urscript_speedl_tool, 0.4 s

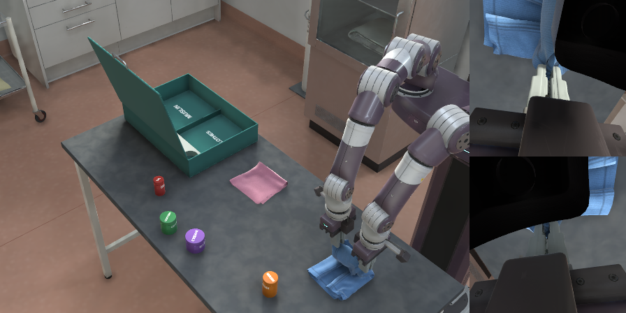R 292 1232 1026, 11 99 3, -77 10 -63, 8. L 358 1231 937, 4 99 10, 77 -9 63, 7. Base. Camera 1317, 0 66 75, 100 0 0

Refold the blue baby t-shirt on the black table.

speedl(in_tool([-0.001, 0.047, 0.040, 0.17, 0.00, 0.01]), a=5) # right
rq_move(233) # right
speedl(in_tool([-0.003, -0.048, 0.042, -0.18, 0.00, -0.01]), a=5) # left
rq_move(235) # left
set_base([0.000, 0.000, 0.000])
